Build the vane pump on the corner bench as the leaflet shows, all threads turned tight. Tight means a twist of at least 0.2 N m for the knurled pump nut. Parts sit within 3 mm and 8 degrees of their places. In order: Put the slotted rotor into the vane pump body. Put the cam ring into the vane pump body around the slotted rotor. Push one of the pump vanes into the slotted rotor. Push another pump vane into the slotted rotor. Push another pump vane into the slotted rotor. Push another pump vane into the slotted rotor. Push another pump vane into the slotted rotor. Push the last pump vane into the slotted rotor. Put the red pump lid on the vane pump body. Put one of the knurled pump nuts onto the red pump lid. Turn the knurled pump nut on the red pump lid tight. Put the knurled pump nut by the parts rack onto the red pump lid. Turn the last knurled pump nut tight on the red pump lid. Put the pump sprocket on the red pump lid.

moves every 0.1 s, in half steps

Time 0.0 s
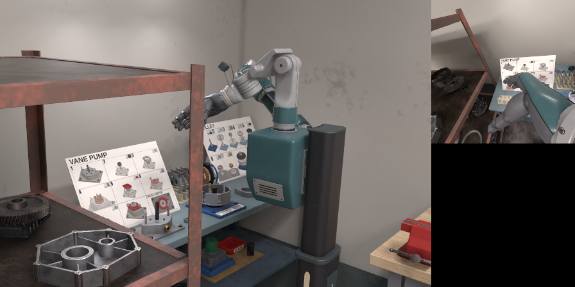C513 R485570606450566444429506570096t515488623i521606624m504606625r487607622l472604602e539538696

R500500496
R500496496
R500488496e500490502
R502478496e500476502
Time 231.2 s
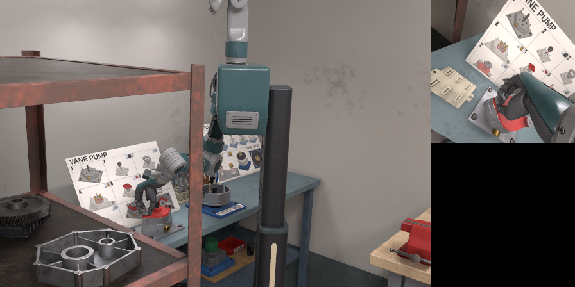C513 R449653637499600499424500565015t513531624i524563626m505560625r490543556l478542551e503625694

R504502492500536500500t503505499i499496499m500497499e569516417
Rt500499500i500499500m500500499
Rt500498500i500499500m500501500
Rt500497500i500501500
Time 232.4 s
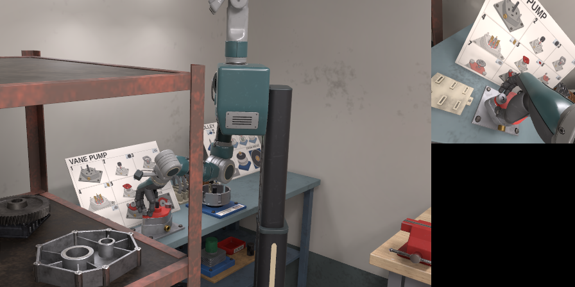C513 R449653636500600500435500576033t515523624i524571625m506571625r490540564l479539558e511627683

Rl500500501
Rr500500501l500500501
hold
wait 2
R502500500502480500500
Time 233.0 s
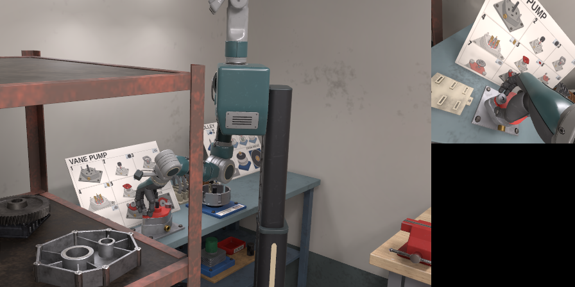C513 R449653636500600500434500576033t515523625i524571625m506571625r490540566l478539560e511627683

R502500502502454500500
R500500504500426500500
R500498504500406498500e477476620
R500498502502396498500
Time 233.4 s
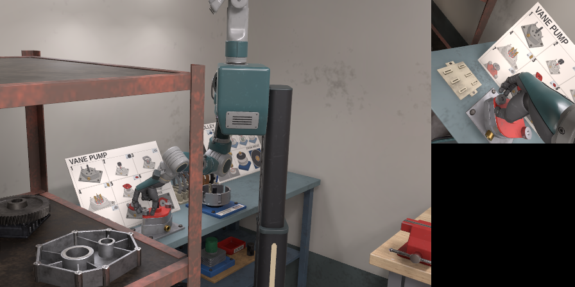C513 R448653637500600500404500528033t515523625i524571625m506571625r490540566l478539560e509625700

R500500500500392500500
R502500498500392500500e449438626
R502498498500392498500
R502498498500394498500
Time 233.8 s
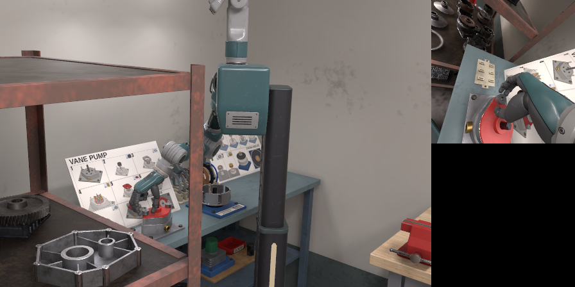C513 R448653637500600501408500461033t515523625i524571625m506571625r490540566l478539560e499613725

R500498498498394498500
R500498498498394498500
R498496498498394498500
R498496496498398498500
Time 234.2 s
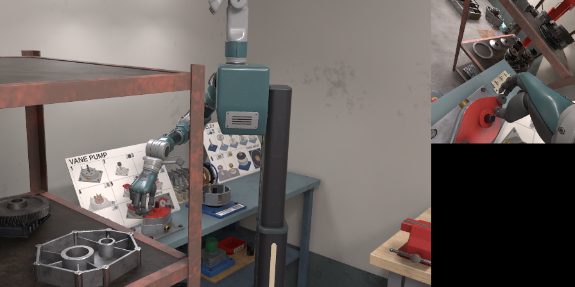C513 R448653637500600501470501405033t515523625i524571625m506571625r490540566l478539560e482596737

R498496496500402500500t500502500i500499500m500499500
R500498496500402500500t500504499e416442475
R500498496500400498500t500501500m501500500
R500498494500396498500t500503499i499499500m500499500
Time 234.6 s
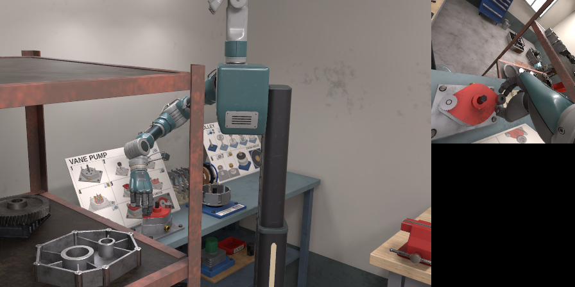C513 R448653637499600501531501405030t515525624i524570625m506570625r490540566l478539560e465584733

R502498494500394498500t501510498i499495499m500496499r500500498l501500498
R504498494502392498500t500499500i499500500m500500501r500500499l501500500
R504500496502392498500t500502500i500499500m500499500e441490415
R504498494502392500500t499495501r500500501l500500501
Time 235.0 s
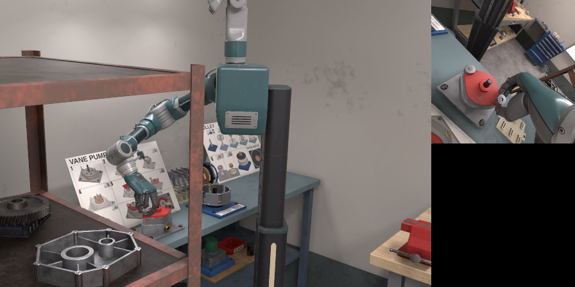C513 R448653636500600499593500462026t515528624i523568625m506569625r490540565l479539559e453583718

R504498496502392500500t500498501i501500501m500499500
R506500498502392500500t500503500i500496500m500496500
R504500500504394500500t500505500m500496500e465480416
R502500500504422500500t500505500i500494500m500495500
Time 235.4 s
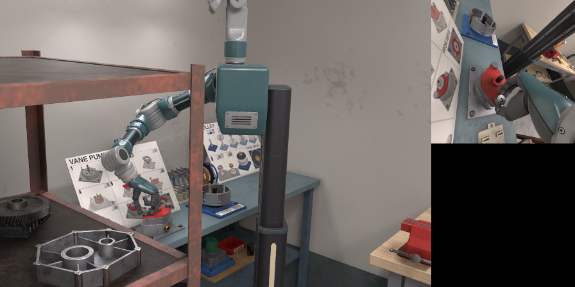C513 R449653636500600499593500536022t515528625i523565625m506565625r490540566l479539560e445580701

R502498498502464500500t499500500i500495500m500495500
Rt500499500i500501500m500495500
Rm500495500
Rt500503500i500498500m500499500
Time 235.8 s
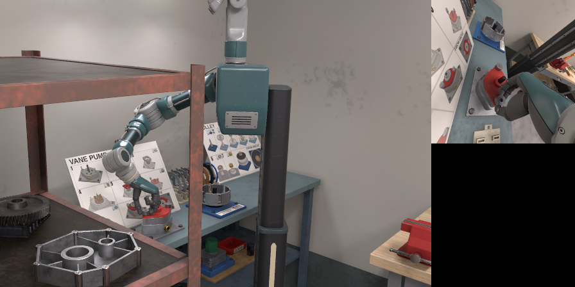C513 R449653637500600500590500543021t515526625i524565625m506561626r490540566l479539560e443579697

Rt501511497i500493499m500497498r500500499l500500499
Rt501515496i499491498m500496497r500500497l501500497
R500500498t501512497i499494498m500496498
R500500498t501513497i499494498m500495498r500500497
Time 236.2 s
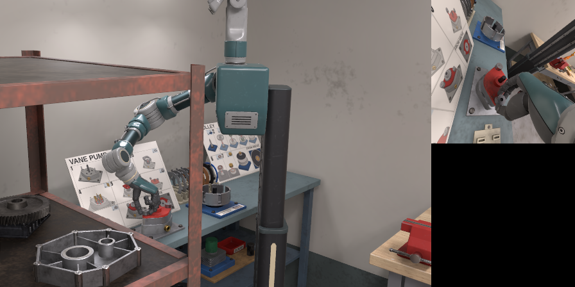C513 R449653636500600500590500543017t515529624i524562625m506561625r490540563l479539557e443579697

Rt501514496i499492498m499493498r500500497l501500497
Rt501515495m499493497
Rr500500497
R502500498500512502500t501514496i498492497r500500497l500500498
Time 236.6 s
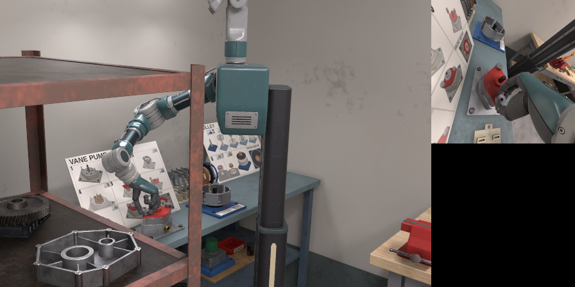C513 R449653636500600500591500542017t515530624i524562626m506561625r490540560l480539554e443579697

R502500498500552502500l500500498
R500500498500592500500
R500500498498610500500t501515496i498491497r499501498l500501499e535516584
R500500498498612500500t502517495i498490497m500492497l500501499
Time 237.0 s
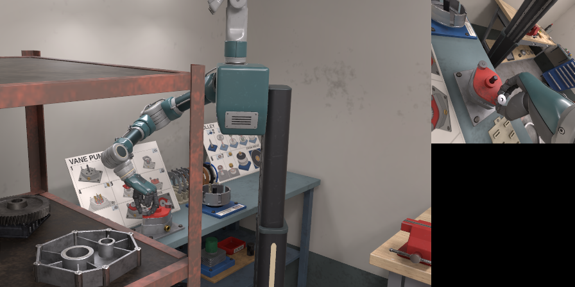C513 R449653636500600500598500480017t515530624i524562625m506561625r490540558l479540552e448582708

R500498498498612500500t502519494i498489497m500491496
R498498498498612502500t503520493m500490496r500501499l500501499
R498500500498610502500i498488496r500502499e557500585
R500500500498610502500l500501499
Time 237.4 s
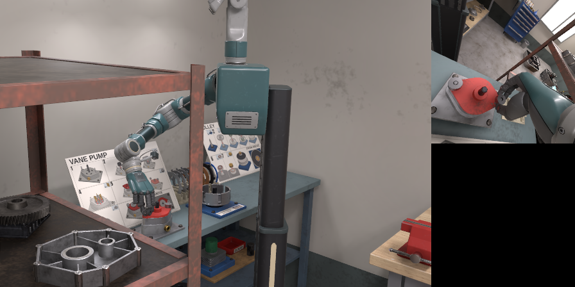C513 R448653636500600500553500415016t516531624i524563626m506561625r490542556l478541551e459584726

R502500500498610500500t502519494e575520565
R502498498498608500500e604560549
R504498500500606502500t501519494m500491496r500501499l500501500e614578527
R504500500500604502500t501515496i499491497m500493497
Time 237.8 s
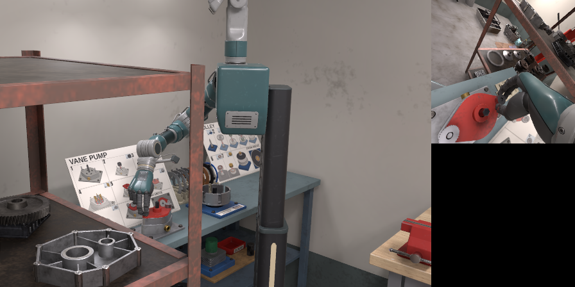C513 R448653637500600500478500402016t515530624i524562626m506561625r490543556l478542551e478593736

R504500498500606502500t501517495i499490497m500492497
R504500498500608502500t502519494i498489496m500491496
R504500498500610502500t502520493m499490495
R504500498500612502500t503520493i498489496
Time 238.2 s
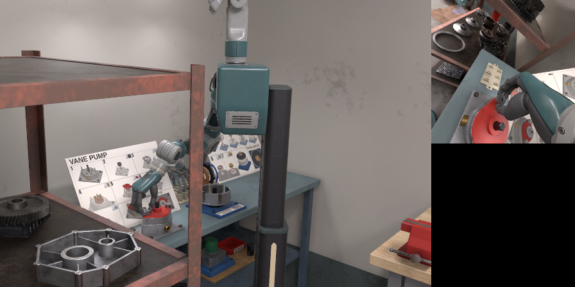C513 R448653637500600499422500438016t515530624i524562625m506561625r490543556l478542551e497609730

R504500496500612500500
R502500496500612500500
R502500496502612500500
R502498496502608502500e541542364
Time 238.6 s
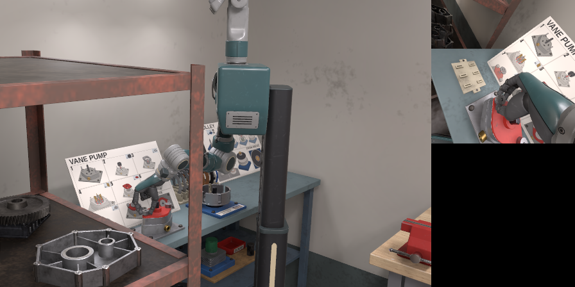C513 R448653637500600499403500524016t515530624i525562625m505560624r490543556l478542551e513624705

R502498496502590502500
R502498496502562500500t502516495i498492497m500494497
R502498496502514498500t501505499i499497499m500498499
R502498496502466500500t500499500i500501500m500501500e486494542
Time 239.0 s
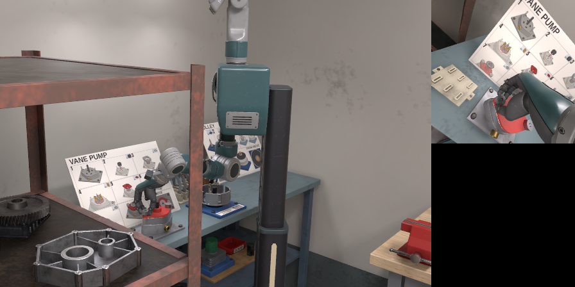C513 R448653637500600500417500555017t515530624i524562625m505561625r490543556l478542551e517627689

R502498498502424500500i500501500m500501500
R502500498500400498500t500498500i500502500m500502500
R502500498500390498500t499498500i500502500m500502500e451454632
R502500496500388500500t500495500i500506500m500507500r500499501l500499501
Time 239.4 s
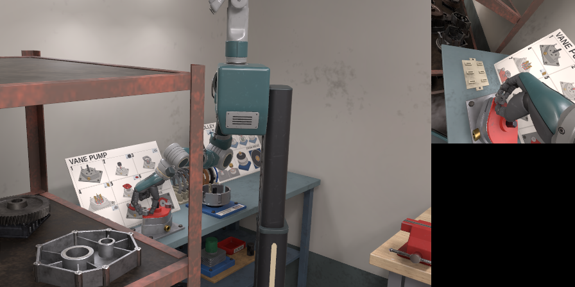C513 R448653637500600500401500484022t515527624i525565625m505563625r490543556l478542551e510621712

R502500496500388500500t500496500i500506500r500499502l501498504
R502500496500388498500m501506501r500499505l500499503
R502500496500388498500i499502500r500499504l501498506
R500498498500390498500i499500500r500499506l500499503
